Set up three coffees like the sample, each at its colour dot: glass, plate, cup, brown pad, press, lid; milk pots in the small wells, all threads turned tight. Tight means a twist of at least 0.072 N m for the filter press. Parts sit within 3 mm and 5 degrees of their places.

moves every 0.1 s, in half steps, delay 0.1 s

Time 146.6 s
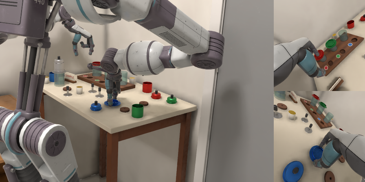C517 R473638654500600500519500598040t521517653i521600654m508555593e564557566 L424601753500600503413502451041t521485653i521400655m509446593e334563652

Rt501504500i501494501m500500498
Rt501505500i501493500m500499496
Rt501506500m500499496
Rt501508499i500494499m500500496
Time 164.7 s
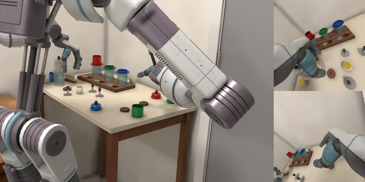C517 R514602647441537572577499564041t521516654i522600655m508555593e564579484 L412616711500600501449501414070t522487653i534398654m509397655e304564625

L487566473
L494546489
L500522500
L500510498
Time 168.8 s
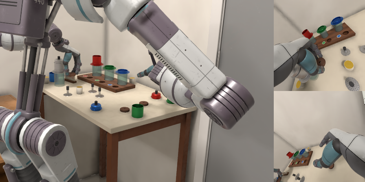C517 R513602647442537572577499563041t521516654i522600655m508555593e564579484 L415619718500600500445500416037t521474653i534417655m509417654e306566625

L550446594502506500500t500494499
L550448594502506500500t500493499m500503499
L550448594500508500500t500492499
L550448594500508500500i499504499
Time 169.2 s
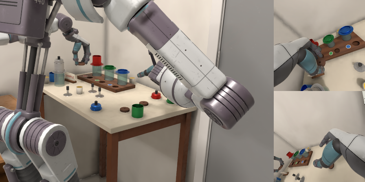C517 R514602647442537572577499563041t521516654i522600655m508555593e564579484 L424609737500600499442499419037t521474653i534417655m509417654e321568639

L550448594502508498500
L550448594502506498500t501493499
L548452596502506500500
L548466594502506500500
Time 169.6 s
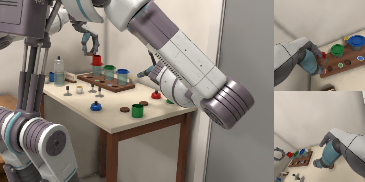C517 R514602647442537572577499563041t521516654i522600655m508555593e564579484 L435597758500600499437499423037t521474653i534417655m509417654e344564656

L545486585502506500500
L530512558
L513526529
L501526506
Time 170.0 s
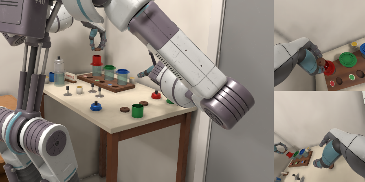C517 R514602647441537572577499563041t521516654i522600655m508555593e564579484 L442596771500600499434499424037t521474653i534417655m509417654e357561662

hold
hold
hold
hold
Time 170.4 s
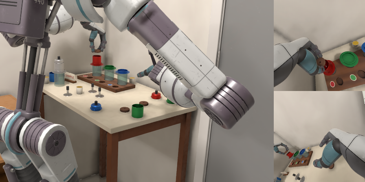C517 R513602647441537572577499564041t521516654i522600655m508555593e564579484 L442598771500600500435500424037t521474653i534417655m509417654e358562662

hold
L496510497500500498500
L497518495499500494500
L497524495
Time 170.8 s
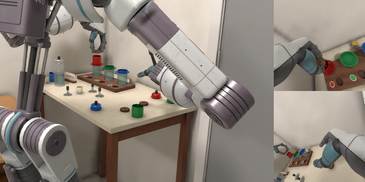C517 R514602647441537572577499564041t521516654i522600655m508555593e564579484 L442600771501600500435500424037t521474653i534417655m509417654e358562662

L500520500
L500518500
L500516500
hold
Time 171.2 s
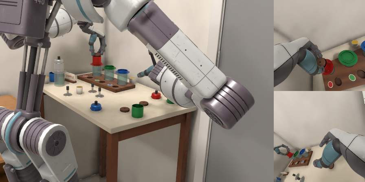C517 R514602647441537572577499564041t521516654i522600655m508555593e564579484 L442604770503600499435501424037t521474653i534417655m509417654e357564660

L500502500
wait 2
Lt500496500i500502500m500501500
L500502500500498500500t500501500i500501500m500501500
Li500499500m500499500
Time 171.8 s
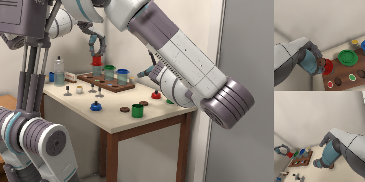C517 R514602647441537572577499564041t521516654i522600655m508555593e564579484 L442604771503600499435501424037t521474653i534417655m509417654e357565660

hold
L500500500t500500499i500498500m500498500
Lt500501500i500498500m500498500
L500498500t500505500i500495500m500493500
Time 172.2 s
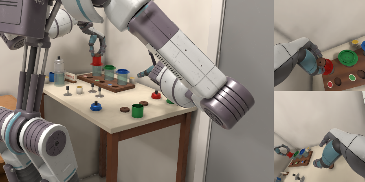C517 R514602647441537572577499564041t521516654i522600655m508555593e564579484 L442604770503600500435501424040t521476653i534415655m509416654e357565660

L500494500t500507500i500490499m500487500
L500484498i500490500m500487501
L502472490500504500500t501502500i500493500m500493501
L505462462500516500500t501499500m500499500
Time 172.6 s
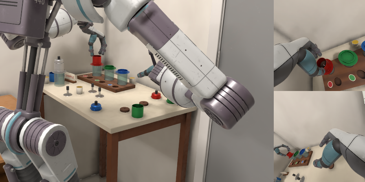C517 R514602647441537572577499564041t521516654i522600655m508555593e564579484 L442603770503600499435501424056t521481653i534406655m509405654e357565660

L508458432500526500500
L512460409500534502500t500499500
L514462399500536502500e450494485
L515466397500536502500
